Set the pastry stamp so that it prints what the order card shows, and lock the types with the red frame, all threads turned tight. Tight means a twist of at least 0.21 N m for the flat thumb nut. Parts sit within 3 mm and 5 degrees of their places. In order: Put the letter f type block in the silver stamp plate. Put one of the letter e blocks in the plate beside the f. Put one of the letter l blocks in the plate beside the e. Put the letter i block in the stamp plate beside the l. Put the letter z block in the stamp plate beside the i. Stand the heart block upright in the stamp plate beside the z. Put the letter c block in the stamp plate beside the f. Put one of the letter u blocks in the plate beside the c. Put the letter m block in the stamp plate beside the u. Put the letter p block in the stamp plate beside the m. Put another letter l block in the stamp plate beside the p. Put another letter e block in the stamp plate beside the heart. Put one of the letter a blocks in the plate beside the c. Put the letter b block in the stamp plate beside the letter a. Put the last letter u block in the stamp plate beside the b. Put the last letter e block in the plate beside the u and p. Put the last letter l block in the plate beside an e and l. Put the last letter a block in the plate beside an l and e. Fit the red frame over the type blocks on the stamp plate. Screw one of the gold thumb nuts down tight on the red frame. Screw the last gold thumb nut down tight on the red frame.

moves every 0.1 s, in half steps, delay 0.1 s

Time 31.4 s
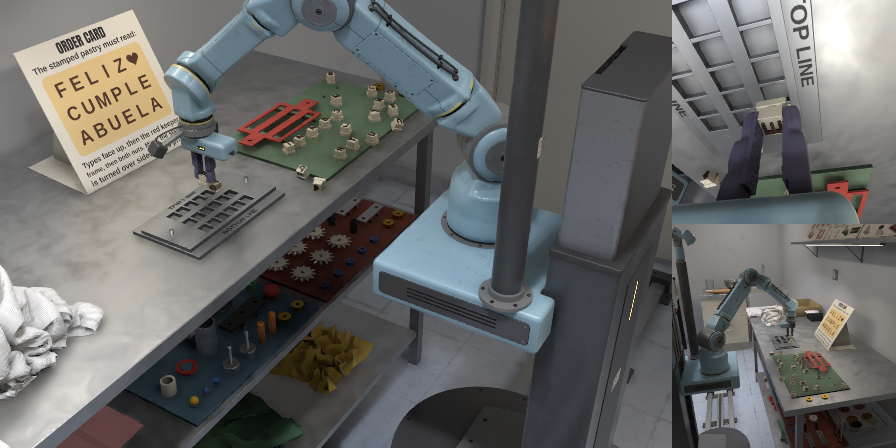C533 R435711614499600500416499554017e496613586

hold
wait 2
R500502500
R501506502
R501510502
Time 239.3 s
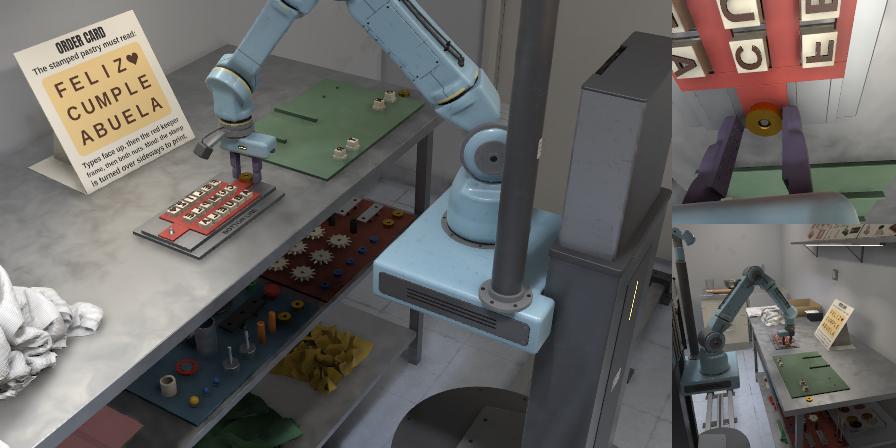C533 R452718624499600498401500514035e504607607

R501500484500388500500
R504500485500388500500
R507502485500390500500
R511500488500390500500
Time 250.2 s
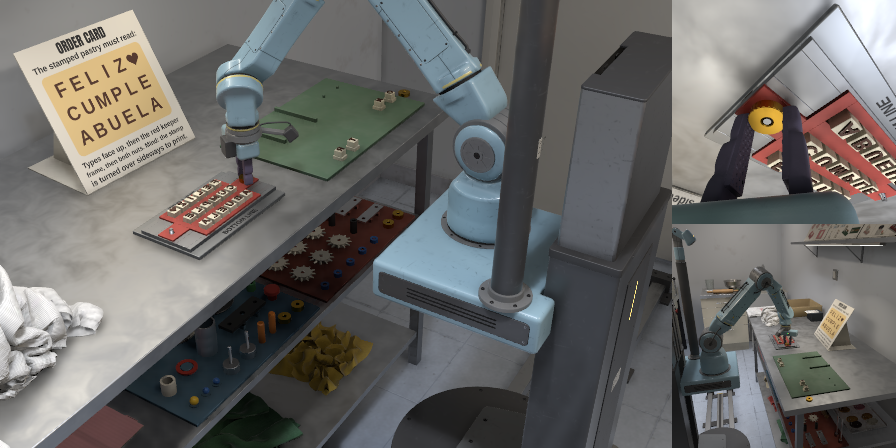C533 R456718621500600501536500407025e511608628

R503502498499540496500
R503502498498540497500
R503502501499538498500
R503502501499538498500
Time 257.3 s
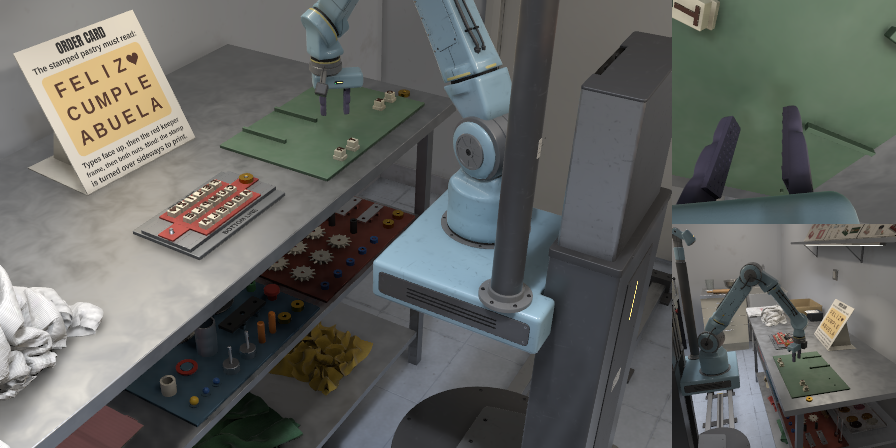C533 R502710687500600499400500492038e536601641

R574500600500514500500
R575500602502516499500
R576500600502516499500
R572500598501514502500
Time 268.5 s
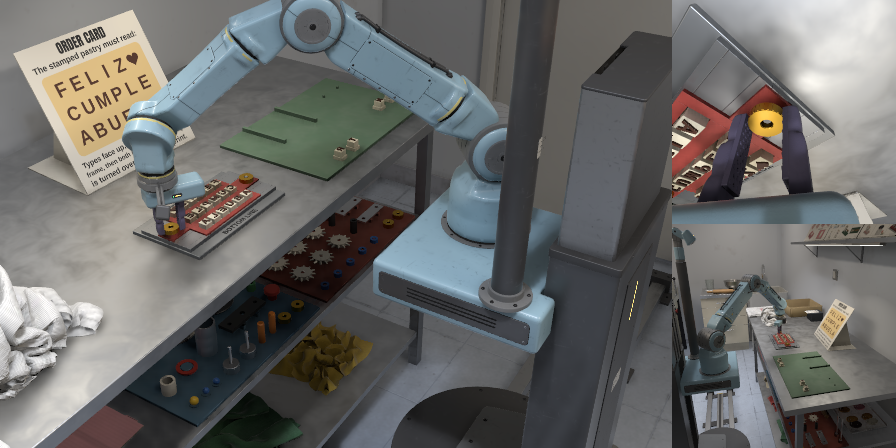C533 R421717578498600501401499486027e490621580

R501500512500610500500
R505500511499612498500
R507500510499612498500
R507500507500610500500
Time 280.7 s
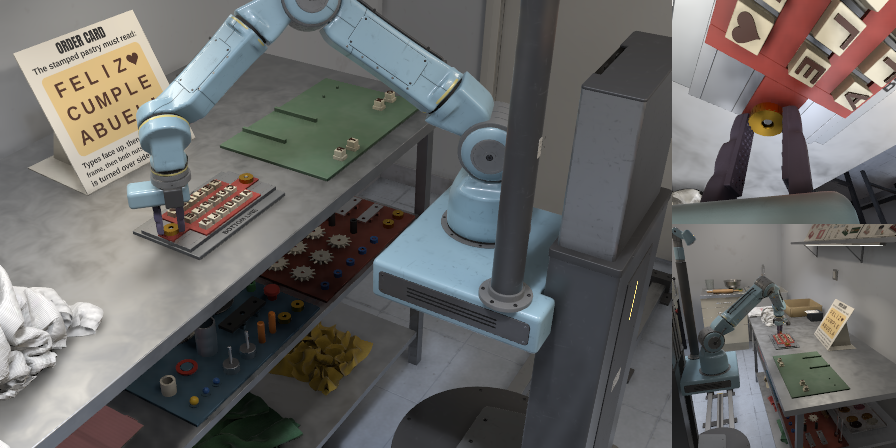C533 R428718578500600499600499491025e489622606

R499500491501606497500
R496500491501608497500
R494500492501610497500
R494500495502612499500
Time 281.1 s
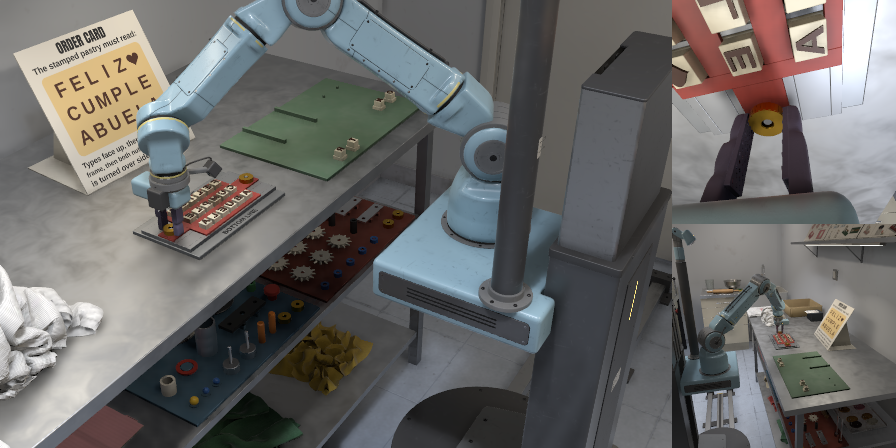C533 R427718576500600498561499421025e490620598

R492500496502610499500
R492500498499612498500
R491500501499612498500
R491500504501612497500
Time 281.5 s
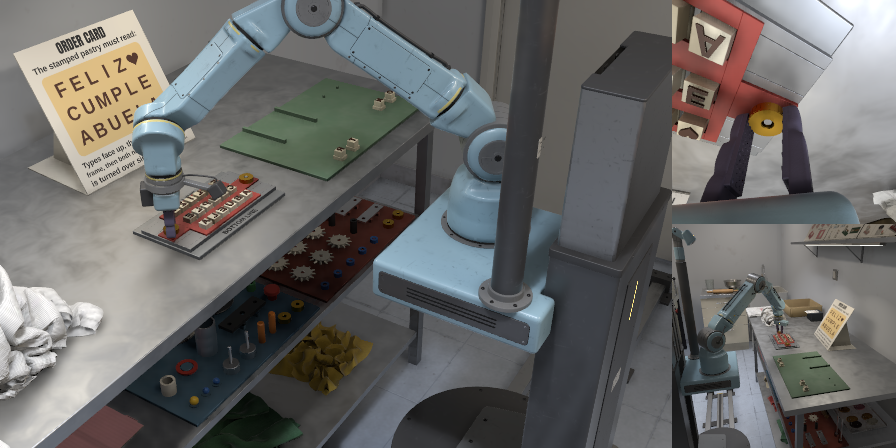C533 R424718575498600499493499400025e490619589

R492500506501610497500
R493500507499614498500
R494500509500612500500
R497500509501610497500
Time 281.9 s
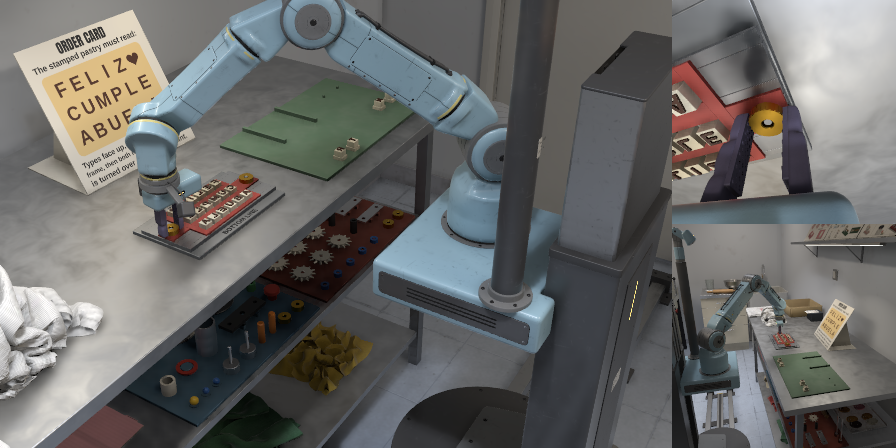C533 R422718577498600500414498448025e490620581

R498500511501612497500
R501500512500612500500
R502500511500610500500
R505500511500610500500
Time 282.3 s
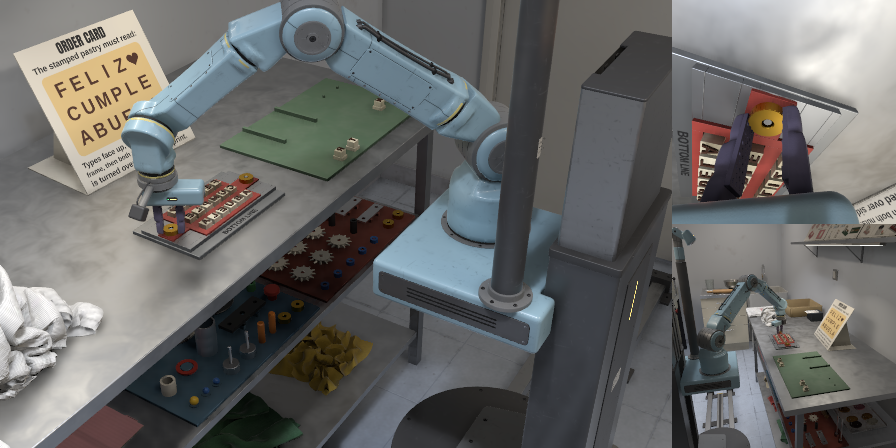C533 R422718579499600501402499520025e490622573

R507500510499610498500
R508500509499612498500e503508469
R509500506500610500500e505508468
R508500504500586500500
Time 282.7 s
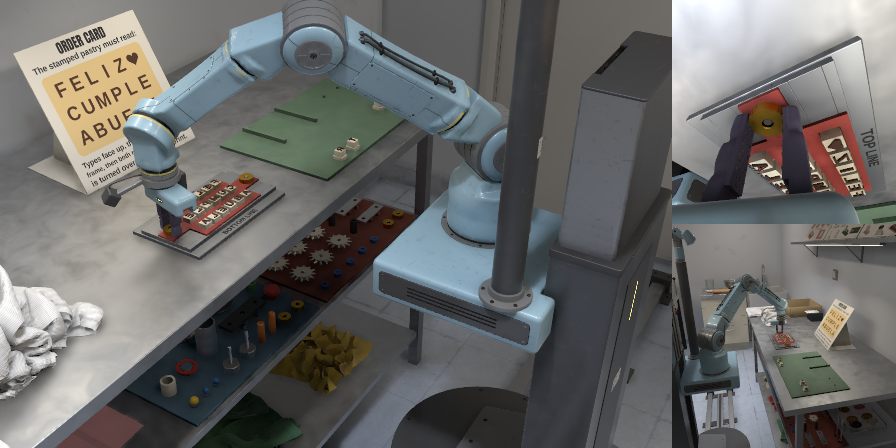C533 R424718581500600501459499591025e491624566

R504500502500542500500
hold
hold
R500500500500500500510
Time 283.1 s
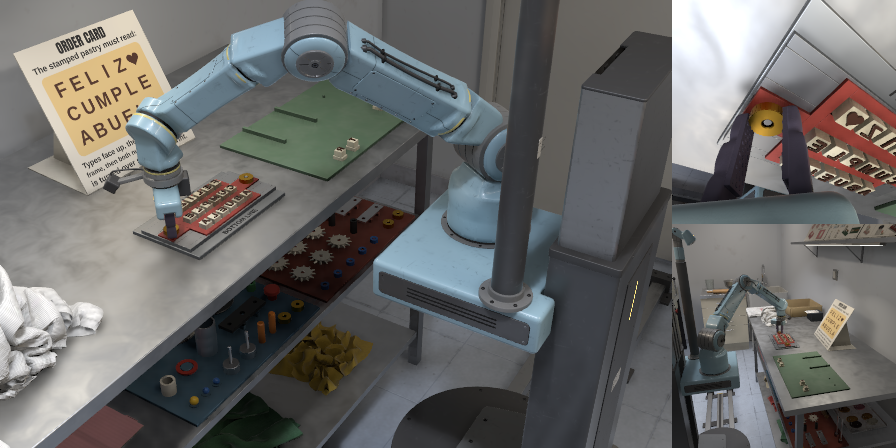C533 R424718581501600501476499597025e491624564

hold
hold
hold
R497500499500492500500
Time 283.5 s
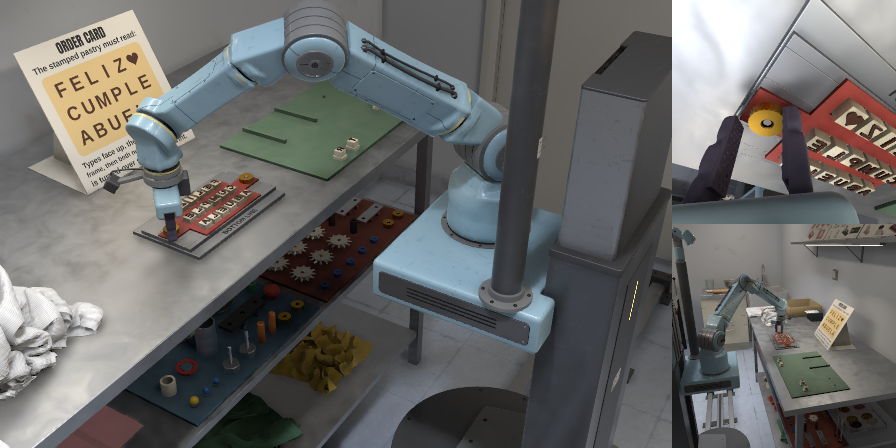C533 R424718581500600501476499597035e491624564

R493500500500452500500
R487500499500412500500
R488500496500394500500
R489500491500390500500
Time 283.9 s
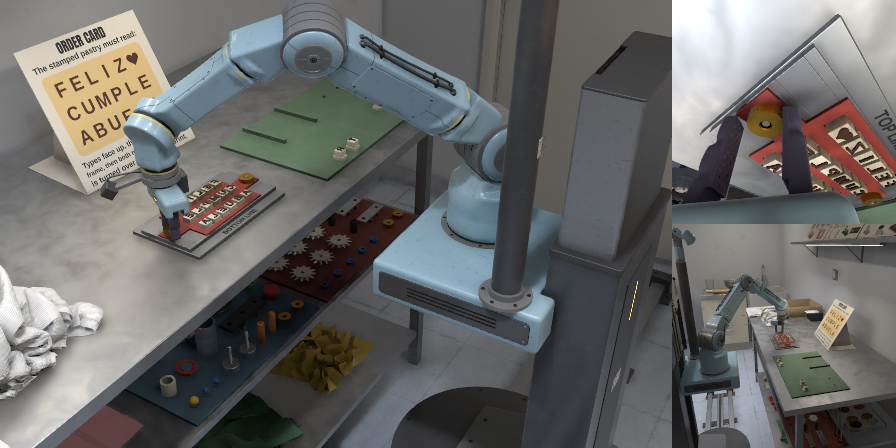C533 R422718581500600501429499570035e490623570

R493500486500388500500
R496500483500390500500
R499500484500390500500
R503500486500388500500
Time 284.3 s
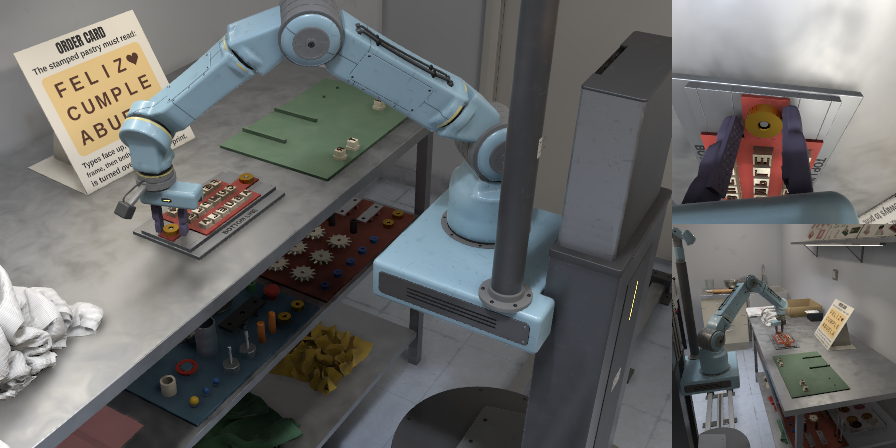C533 R421718578499600501400499503035e489622577

R505500487500390500500
R510500486500390500500
R512500489500390500500
R513500491498388501500
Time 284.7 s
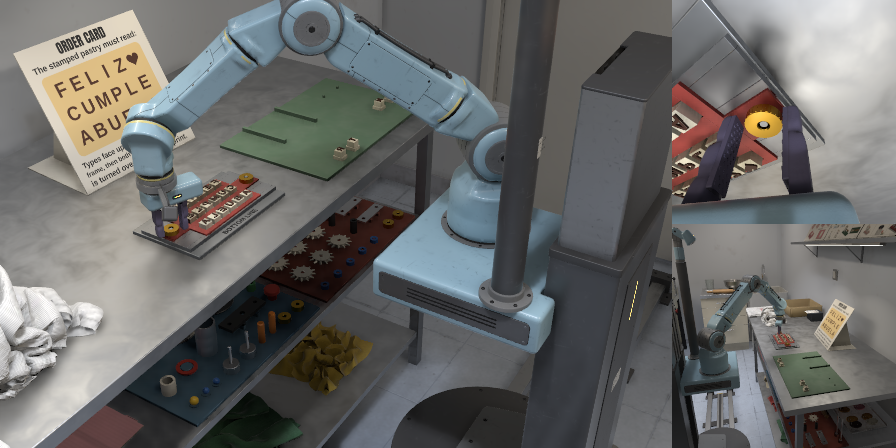C533 R422718575499600500431499427035e489621584

R514500495498390501500
R516500499500392500500
R517500500500388500500
R517500503500390500500
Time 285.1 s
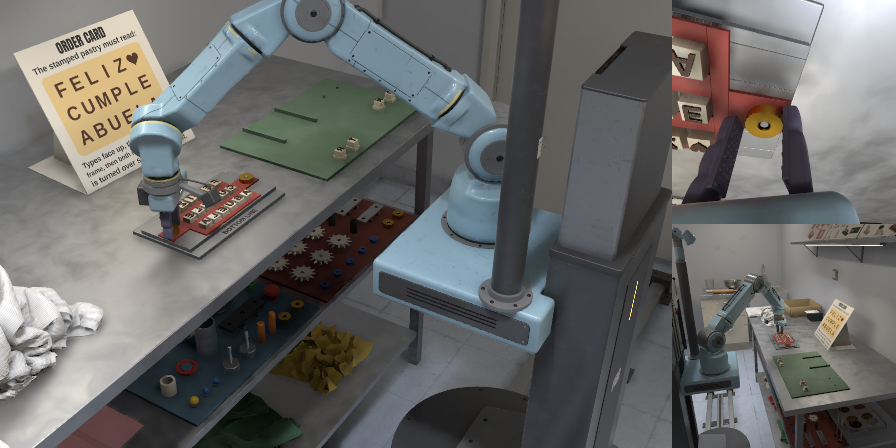C533 R426718574500600499520499402035e490620593

R513500508498390501500
R512500511498388501500
R509500513500390500500
R506500513500394500500
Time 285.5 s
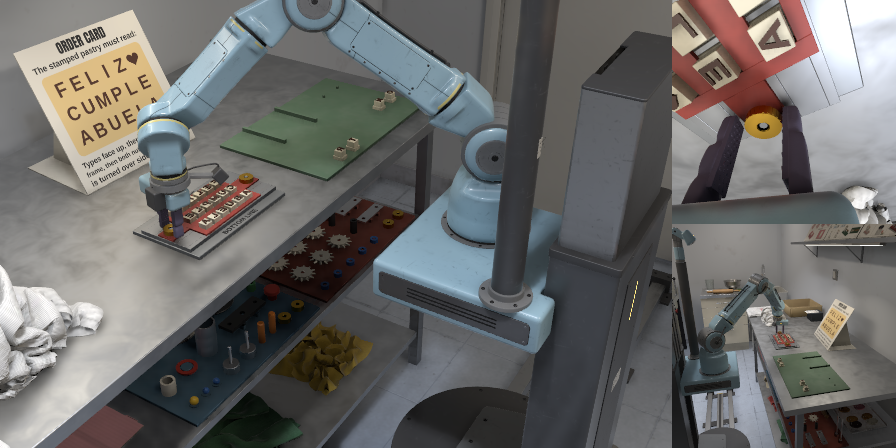C533 R428718576501600499586499450035e490620602

R505500514498396501500
R501500516498396501500
R499500516500396500500
R495502513500396500500
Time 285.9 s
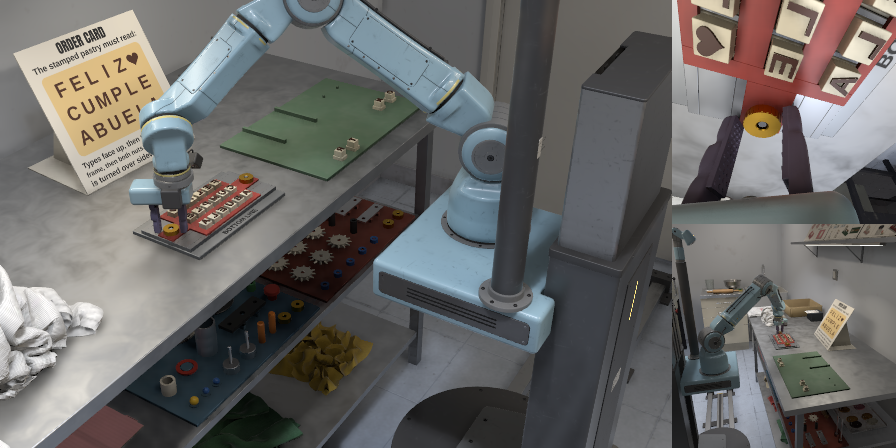C533 R429718579501600499599499517035e489623609

R494502512498400501500e493522536
R491500511498398501500e491526540
R490500507500418500500
R492500498500460500500
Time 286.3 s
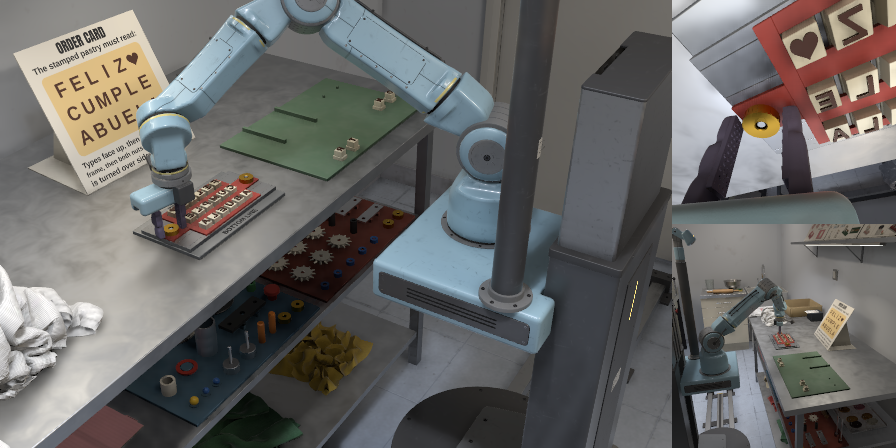C533 R427718582501600501556499583035e488627616

R495500493500490500485
hold
hold
hold
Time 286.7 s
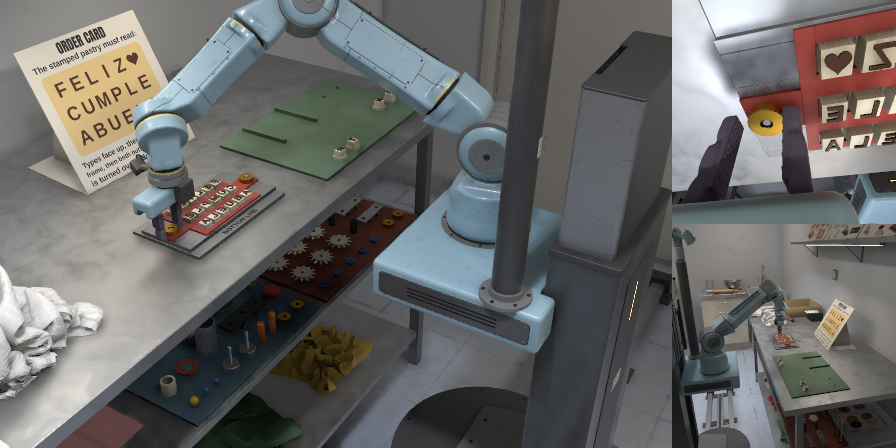C533 R426718581501600501552499586035e487628616

hold
hold
hold
hold
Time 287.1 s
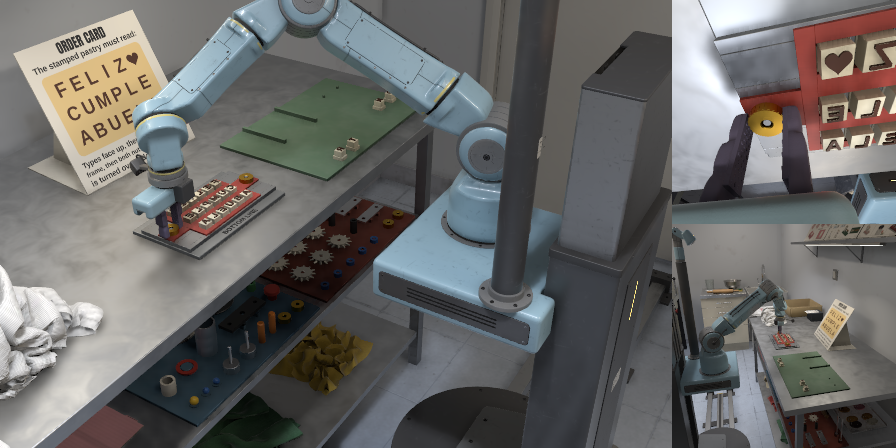C533 R426718581501600501552499586025e487628616

R503500501500520500493e504490488
R505500497500560500504
R508500494500590500500e507478468
R507500493500600500500
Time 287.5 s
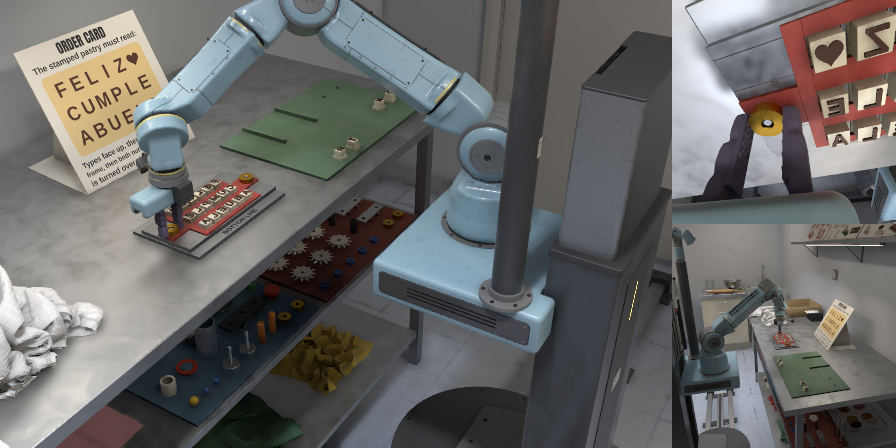C533 R427718580501600500575499566025e488625612

R506500491502606499500
R503500491502608499500
R502500492502608499500
R499500491501608497500
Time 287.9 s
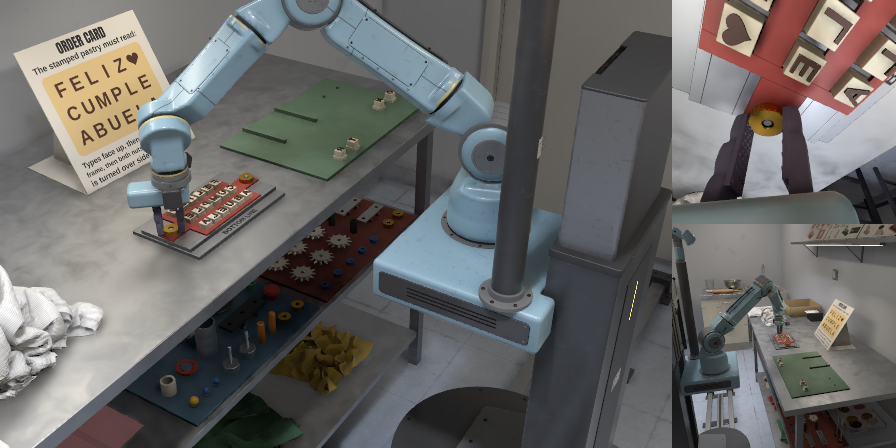C533 R428718578500600499600500493025e490621604

R497500492501610497500
R494500492501612497500
R493500493502612499500
R492500496501612497500
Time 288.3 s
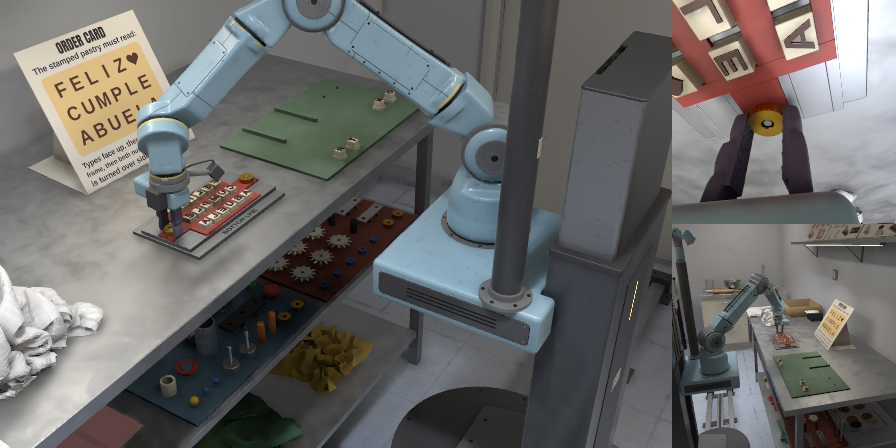C533 R427718576499600498562499421025e490620595

R492500498501612497500
R491500501501610497500
R489500502502612499500
R491500504502612499500
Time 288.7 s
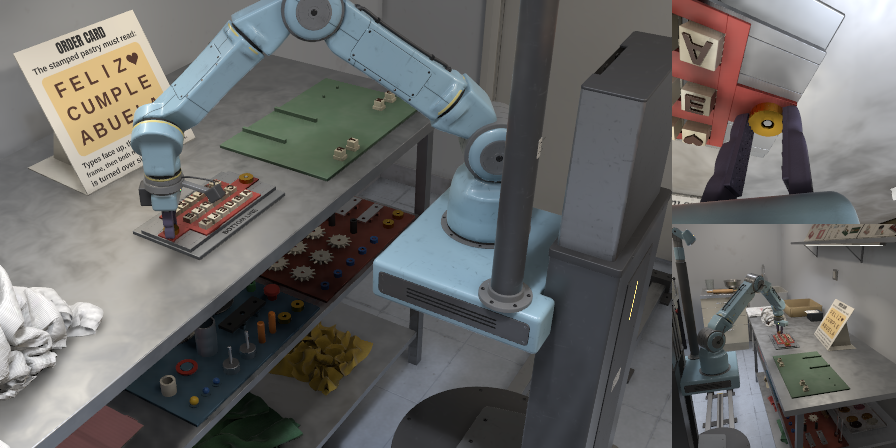C533 R424718575498600499472499404025e490620587

R493500507501610497500
R494500509499610498500
R495500511500612500500
R496500512502612499500
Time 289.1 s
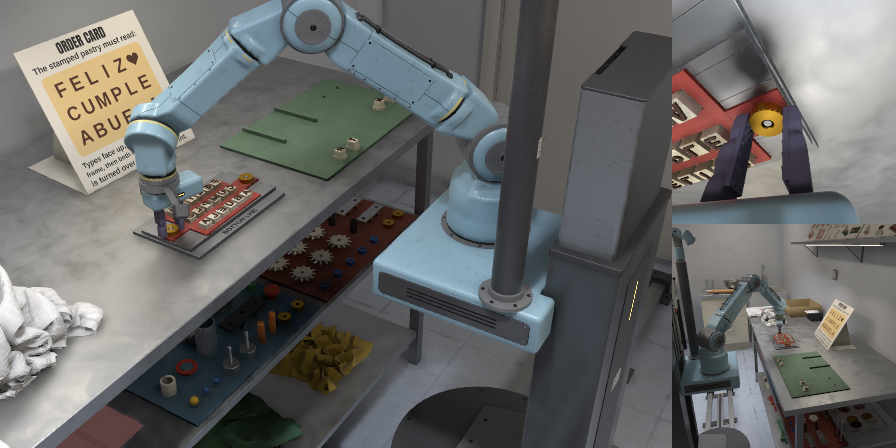C533 R422718577498600500415498448025e490621578

R499500513499610498500
R501500512499612498500
R504500512502610499500
R505500511502610499500
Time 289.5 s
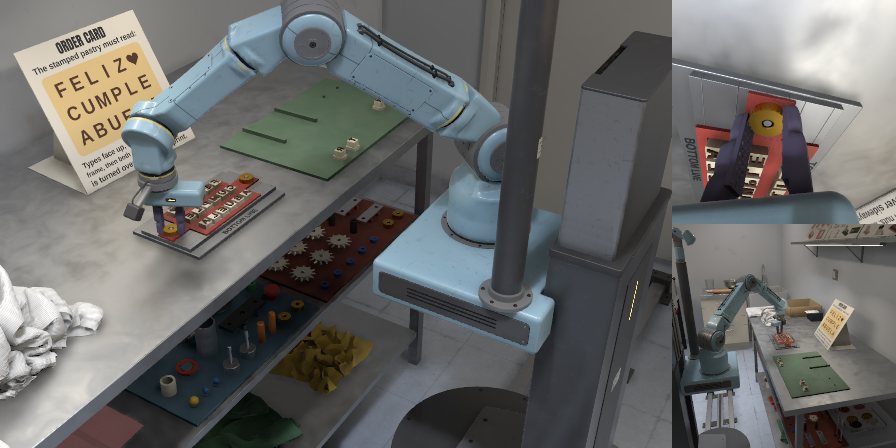C533 R422718579499600501405499530025e490623570

R507500510500610500500e503508469
R508500509500612500500
R509500506500604500500
R505500504500566500500
